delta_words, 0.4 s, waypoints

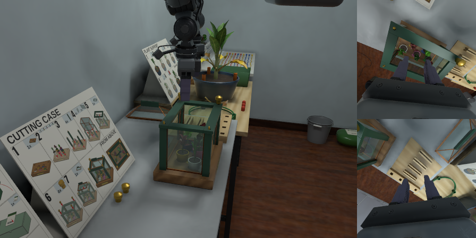R 64 319 1295, 0 100 0, -60 0 80, 40. L 29 311 967, 1 100 0, -3 0 100, 42. Base. Camera 571, 1 38 93, 100 -3 0

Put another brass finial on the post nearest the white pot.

R left 12 down 1 near 50 ccw 30 L left 72 down 12 near 64 ccw 4 B500500500
